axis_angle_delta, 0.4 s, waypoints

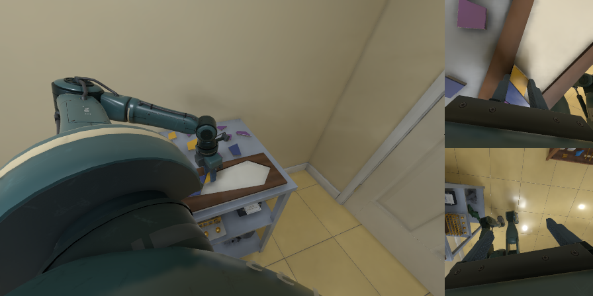R 320 -266 296, 0 0 -100, 0 -100 0, 110. L 290 405 37, 0 0 -100, -10 -99 0, 37. Base. Head 52 40. Camera 82 67 501, 48 60 -64, 78 -62 0

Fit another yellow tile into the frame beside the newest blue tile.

left position: -0.2 0.2 -0.2; gripper: 2.7
